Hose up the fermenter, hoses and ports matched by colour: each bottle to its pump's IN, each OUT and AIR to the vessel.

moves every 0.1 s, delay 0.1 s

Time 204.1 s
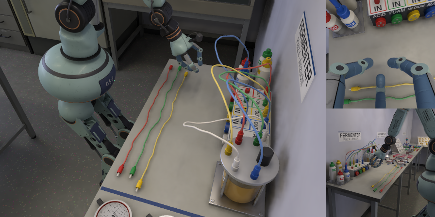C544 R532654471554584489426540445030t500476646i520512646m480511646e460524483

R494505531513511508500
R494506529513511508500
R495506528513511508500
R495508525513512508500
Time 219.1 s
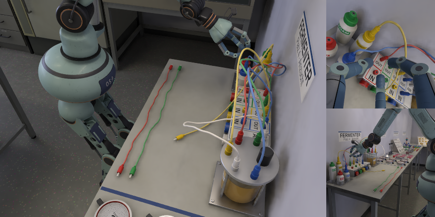C544 R575634470577558475487476404031t500476647i520512647m479512647e473532487

R466508464498492517500
R466509461497492518500
R467509460497493518500
R469510460498493517500
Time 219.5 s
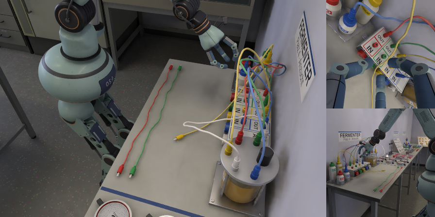C544 R559638454563575481506471404031t500476647i520512647m479512647e464527480

R469511460499493518500
R468513459499493518500
R469513459499493518500
R472513461499493518500
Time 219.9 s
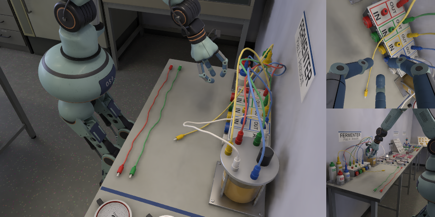C544 R545643438544589486524473407031t500476647i520512647m479512647e462527473

R473514463499494518500
R474515465500494518500
R476515467500493518500
R477516470501493517500
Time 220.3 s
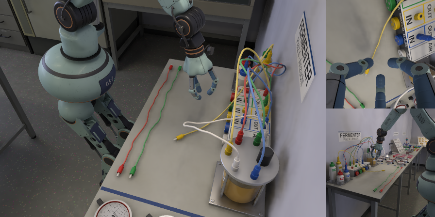C544 R533649422521597489539481410031t500476647i520512647m479512647e465531465

R478518471501493518500
R480520473502493518500
R482521477502493517500
R484523481503493516500
